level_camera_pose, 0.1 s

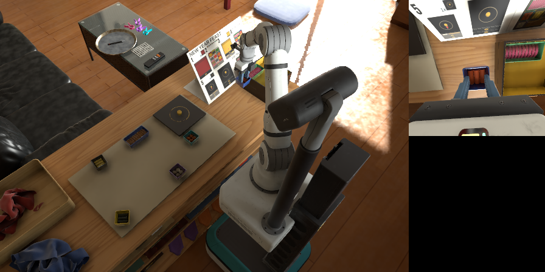R 195 1135 1182, 0 100 0, 69 0 72, 34. Base. Camera 1308, 0 81 59, 100 0 0
R549784545500600500569500572034 B500500500

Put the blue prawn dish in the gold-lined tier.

R557784557500600501570499571038
